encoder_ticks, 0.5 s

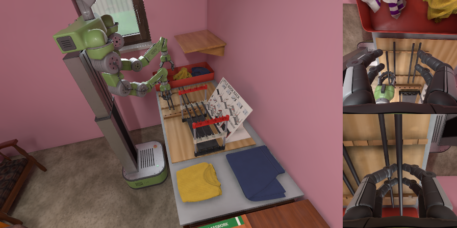R joints -50 6 35 50 144 110 14, 378 160 82, 0 0 -100, -100 0 0, 6, tips 19 -11 146, 18 12 146, -18 12 146, -18 -11 146. L joints 26 -20 75 59 119 149 -86, 442 372 250, 2 0 -100, 100 1 2, 74, tips 18 45 147, 18 -45 147, -18 -45 146, -18 45 146. Torso joints 829. Base. Camera 323 -1078 952, 4 75 -66, 98 -17 -13
1476,2118,2447,2614,3690,3302,2212,6,19,-11,146,18,12,146,-18,12,146,-18,-11,146,2341,1820,2906,2717,3406,3742,1068,74,18,45,147,18,-45,147,-18,-45,146,-18,45,146,829,0,0,2048

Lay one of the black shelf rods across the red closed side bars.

1476,2054,2674,2636,3510,3602,2032,0,19,1,141,18,-7,137,-18,-7,137,-18,7,137,2341,1820,2906,2717,3406,3742,1068,74,18,45,147,18,-45,147,-18,-45,146,-18,45,146,829,0,0,2048
